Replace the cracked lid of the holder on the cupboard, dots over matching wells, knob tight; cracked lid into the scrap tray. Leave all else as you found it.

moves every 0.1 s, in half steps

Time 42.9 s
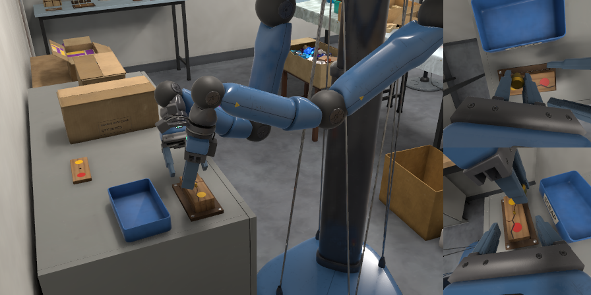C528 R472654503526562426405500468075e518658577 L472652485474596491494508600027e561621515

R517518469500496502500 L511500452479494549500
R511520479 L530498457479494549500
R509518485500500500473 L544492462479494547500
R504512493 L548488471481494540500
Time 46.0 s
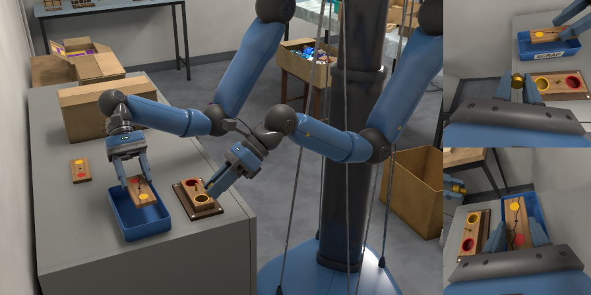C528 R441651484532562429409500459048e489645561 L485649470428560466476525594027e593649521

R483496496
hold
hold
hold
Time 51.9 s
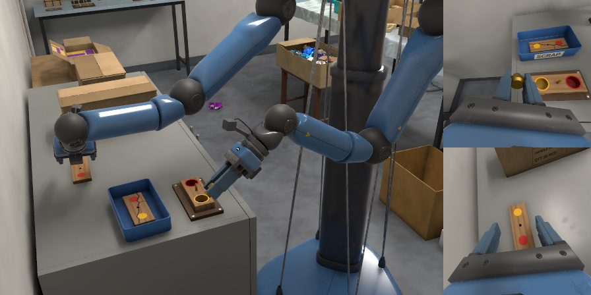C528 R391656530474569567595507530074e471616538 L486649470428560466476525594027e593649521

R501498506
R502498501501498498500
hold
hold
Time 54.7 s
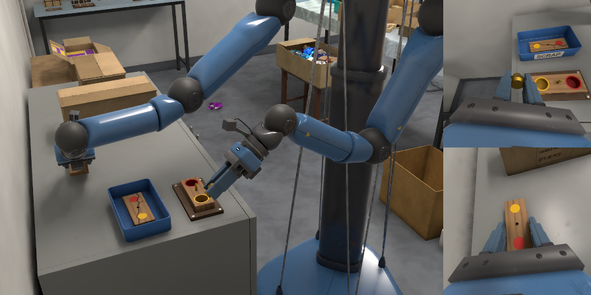C528 R390658531474568569594503533050e470615538 L485649470428560466476525594027e593649521

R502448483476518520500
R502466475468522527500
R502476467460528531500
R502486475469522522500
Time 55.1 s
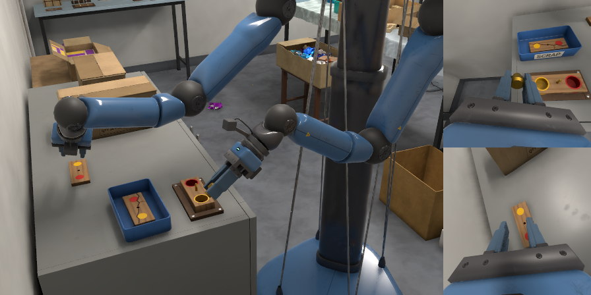C528 R391650527471575559596523518038e472618539 L486649470428560466476525594027e593649521

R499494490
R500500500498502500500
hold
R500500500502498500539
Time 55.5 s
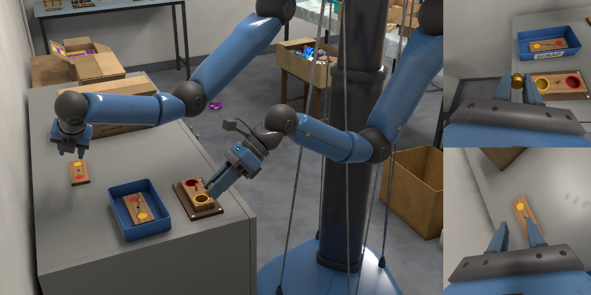C528 R391649525470579553595531508038e472618540 L485649470428560466476525594027e593649521

R499506502507494494500
R500516506514488488500
R499520511520484482500
R501522510522482480500
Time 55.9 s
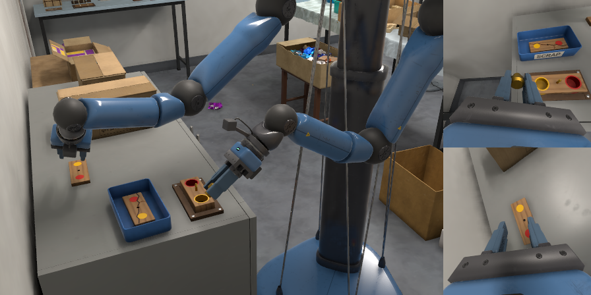C528 R390652526472576558596522518051e471617539 L486649470428560466476525594027e593649521

R501522510522482480500
R501520512522482480500
R502516510518486483500
R504512507514490488500
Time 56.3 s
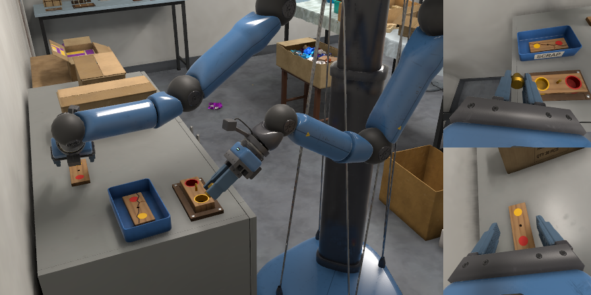C528 R390656528475571566595505531077e469613537 L485649470428560466476525594027e593649521

R503504503507494494500
R500502502
hold
R500498500
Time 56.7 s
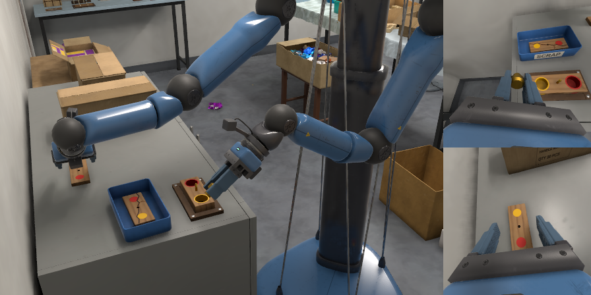C528 R391657529475569568594500534077e469612536 L486649470428560466476525594027e593649521

hold
hold
hold
R501518504500500500488
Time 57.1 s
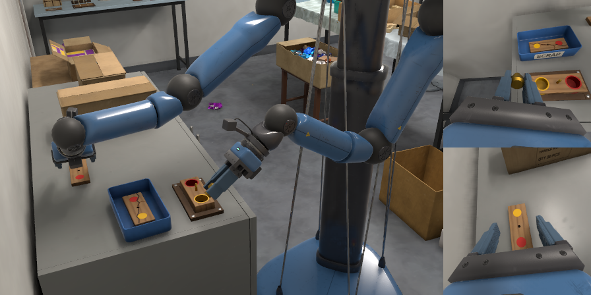C528 R390657528475569568594500534077e469612536 L486649470428560466476525594027e593649521

R501536506
R501542506
R499534504
R500518502
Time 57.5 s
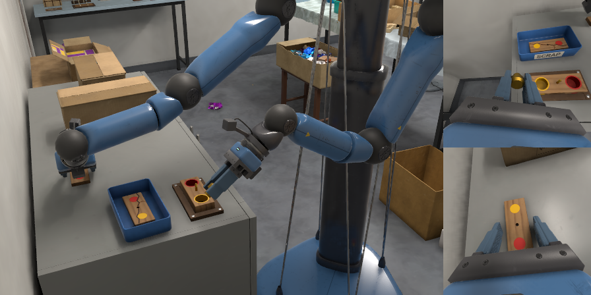C528 R391665530475569568594500534065e469611537 L485649470428560466476525594027e593649521

hold
R502500500
R500500500500500500473
hold
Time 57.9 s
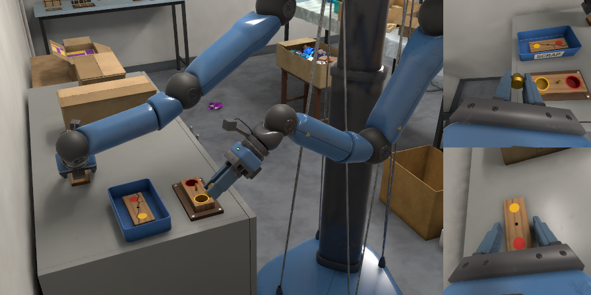C528 R391666530475569568594500534065e469611536 L486649470428560466476525594027e593649521

hold
hold
hold
hold
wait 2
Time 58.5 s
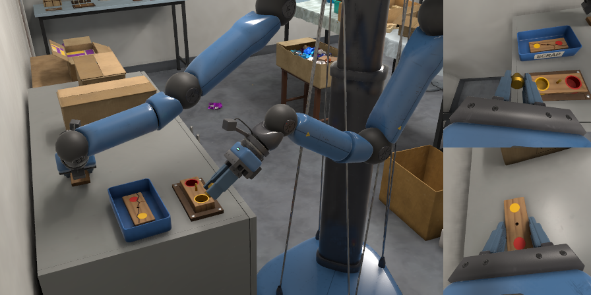C528 R391666530475569568594500534049e468611536 L486649470428560466476525594027e593649521

R500478500
R498456499
R499442494493504506500
R501436489486510512500
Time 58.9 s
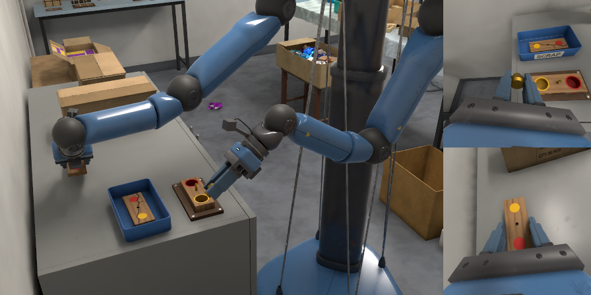C528 R390658529474570567594503533049e469613537 L485649470428560466476525594027e593649521

R504446483478518518500
R502462475469526524500
R502474467460530531500
R500478461456534532500
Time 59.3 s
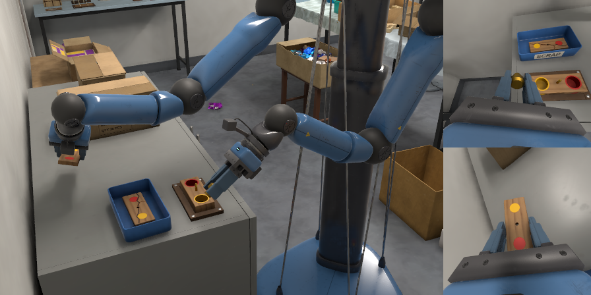C528 R391649522471580552595529509049e471616538 L485649470428560466476525594027e593649521

R502478460454536530500
R504474460452538529500
R506470459451538525500
R508466457450538523500
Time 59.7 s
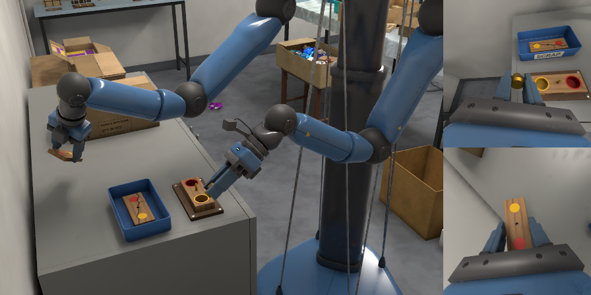C528 R391642513465589530584544468049e472619539 L485649470428560466476525594027e593649521

R510464458449538519500
R514462459449538517500
R519462460448538513500
R523464461446538507500
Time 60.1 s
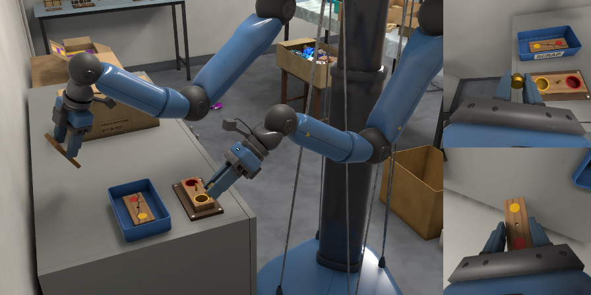C528 R395635503459591505564532431049e474622541 L485649470428560466476525594027e593649521

R530470464447538503500
R534474464446538499500
R541480467447540493500
R548484469447540487500
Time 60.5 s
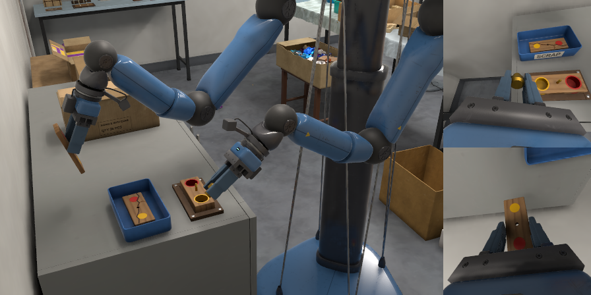C528 R402630497458589483543503410049e477627543 L485649470428560466476525594027e593649521

R555492472450538482500
R560498475451538477500
R565506479453538471500
R572514482458536463500
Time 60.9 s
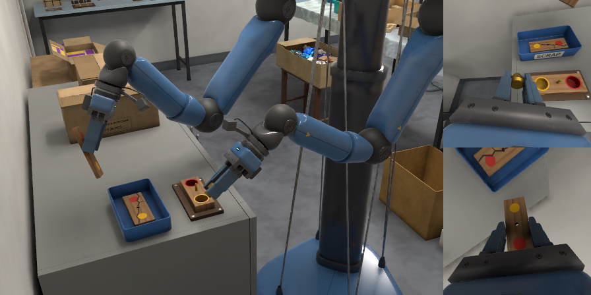C528 R417630490466585459508459409049e482634547 L486649470428560466476525594027e593649521

R575522487463534458500
R578528491466534455500
R581536494471534450500
R586540497476534446500
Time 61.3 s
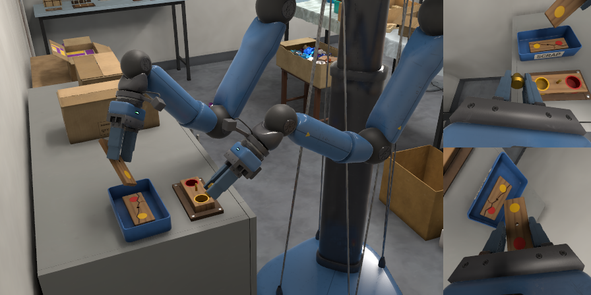C528 R434636488484582445468443424049e490642553 L485649470428560466476525594027e593649521

R587540503480532445500
R588540507483532442500
R589536510487530441500
R592532512491530440500
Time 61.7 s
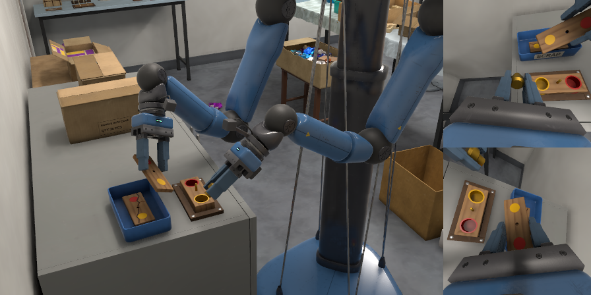C528 R454645490504578437430458443049e500650561 L485649470428560466476525594027e593649521

R592526514495528439500
R588520515498526443500
R576518516499522449500
R561516513502518458500
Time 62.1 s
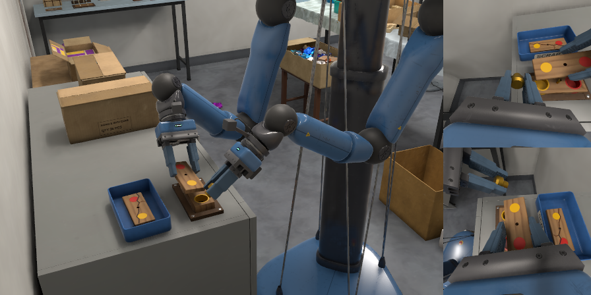C528 R472649493522571433409490459049e510655568 L486649470428560466476525594027e593649521

R539518509501512473500
R522518505500506485500
R509512504500502494500
hold
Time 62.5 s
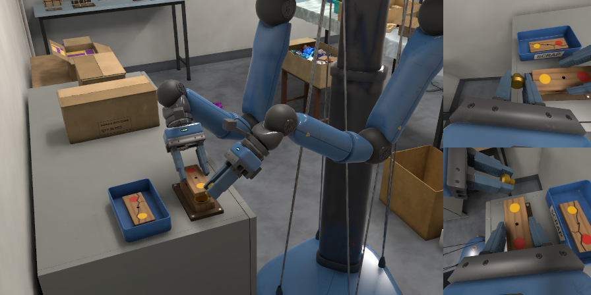C528 R476652494527569433407500463049e515657571 L486649470428560466476525594027e593649521

R500500500
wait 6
R500500500
hold
R500500502
hold
hold
R500500500
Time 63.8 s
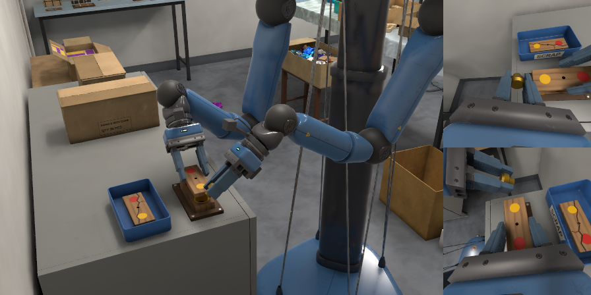C528 R476653494527569433407500463049e515657571 L486649470428560466476525594027e593649521

R500504500
R500510500
R500516502
R500520502
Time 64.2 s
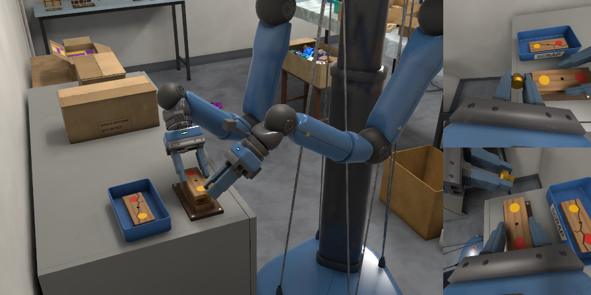C528 R476654494527569433407500463049e516657572 L486649470428560466476525594027e593649521

R500520500
R500518500
R500516500
hold
